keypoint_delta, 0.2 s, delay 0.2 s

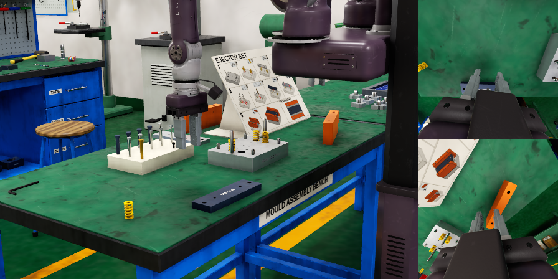R 346 308 1956, -1 100 0, 97 1 26, 26. L -59 371 1438, 0 100 0, 74 0 68, 36. Base. Camera 487, 0 25 97, 100 2 0

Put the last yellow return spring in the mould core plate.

R500500499500500501500500501 L447514415490501508510501490 B500500500
